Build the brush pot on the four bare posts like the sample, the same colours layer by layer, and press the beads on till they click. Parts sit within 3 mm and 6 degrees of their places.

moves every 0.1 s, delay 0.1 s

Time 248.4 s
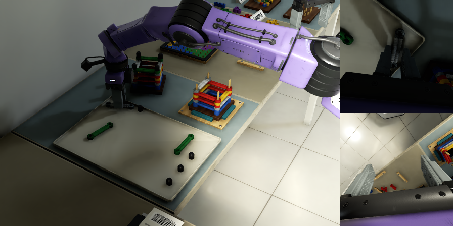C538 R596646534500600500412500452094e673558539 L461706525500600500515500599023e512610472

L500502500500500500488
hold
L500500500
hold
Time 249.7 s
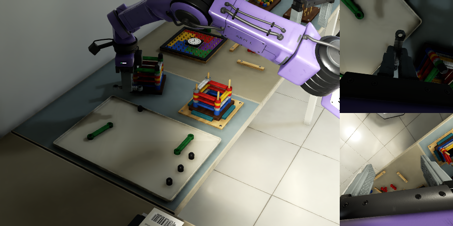C538 R596646534500600500412500452094e673558539 L468690524499600501504499600014e514595466

L573479494499470499500
L573490493499469499500
L573497493499468499500
L573500494499469499500
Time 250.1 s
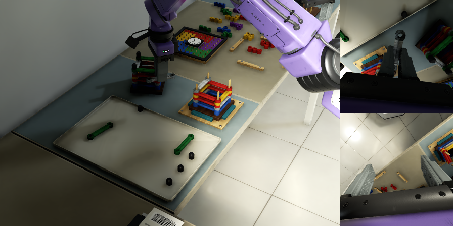C538 R596646534500600500412500452094e673558539 L496680523499600501464499593014e524575462

L574500494500469499500
L574500494500469499500
L572500494500470499500
L566501495500472499500
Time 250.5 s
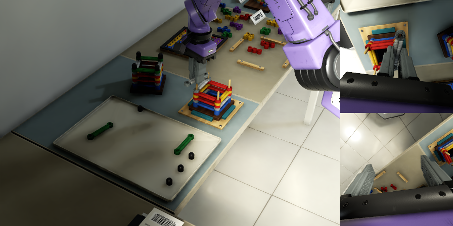C538 R596646534500600500412500452094e673558539 L519680521499600501436499577014e539563467

L550501496500479499500
L532501497499486499500
L516501498499493499500
hold
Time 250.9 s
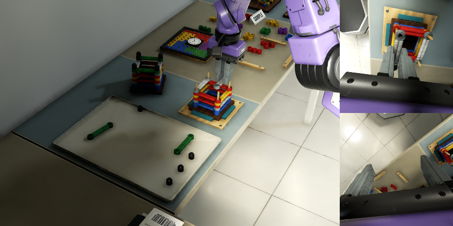C538 R596646534500600500412500452094e673558539 L538680519500600500416500555014e552557471

hold
hold
hold
L501502501
L500505502
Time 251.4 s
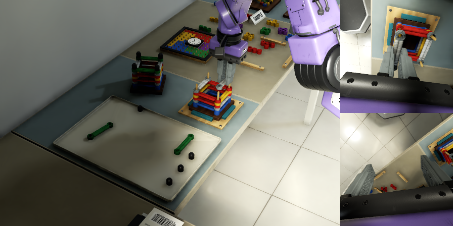C538 R596646534500600500412500452094e673558538 L539680519500600500416500554014e553557472

L500508501
L500512501
L500517500501499500500
L500521500
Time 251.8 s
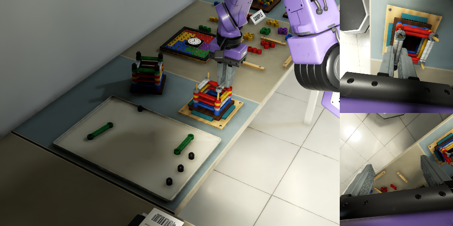C538 R596646534500600500412500452094e673558539 L539683520500600500416500554014e552559474

L500519500
L500513500500500500510
hold
hold
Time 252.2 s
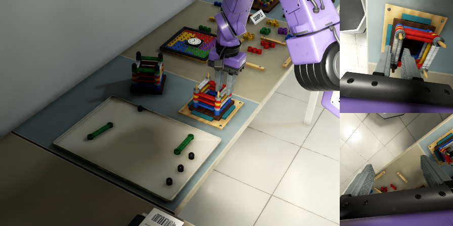C538 R596646534500600500412500452094e673558538 L539689520500600500415500553024e551562478

hold
hold
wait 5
L500494500
L499486499
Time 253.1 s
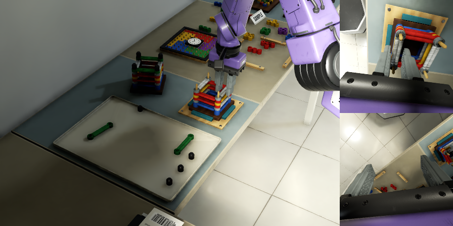C538 R596646534500600500412500452094e673558539 L539690520500600500415500553024e551562479

L495477494
L490473486
L477479470
L465491454
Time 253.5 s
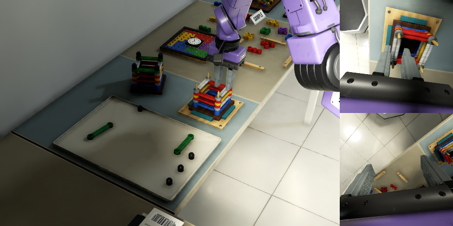C538 R596646534500600500412500452094e673558539 L538683518500600501415500553024e551558473

L456508443
L452523439
L452539438
L455548441
